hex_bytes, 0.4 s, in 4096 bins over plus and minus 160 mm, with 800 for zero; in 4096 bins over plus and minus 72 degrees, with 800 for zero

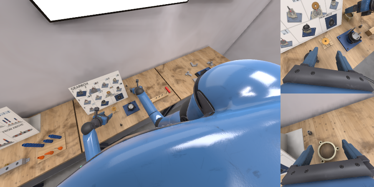R -52 822 550, -22 72 66, 95 0 32, 94. L -270 745 243, 15 77 63, 97 0 -23, 60. Base. Camera 881, 0 86 51, 100 0 0

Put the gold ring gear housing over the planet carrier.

7F480480A80A8007F50058008008008008008005CA800800800
